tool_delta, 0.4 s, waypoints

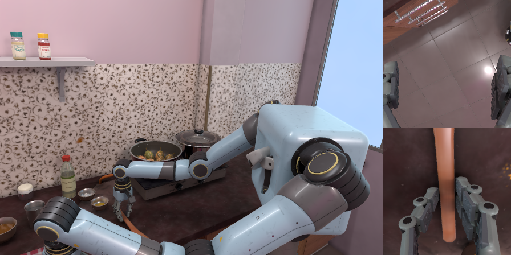R -249 763 1006, 0 100 0, -80 0 -61, 22. L -264 580 513, -9 96 25, 99 8 7, 104. Camera 782, 2 32 95, 100 -6 0

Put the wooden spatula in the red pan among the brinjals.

R477494425502498491479 L500500500
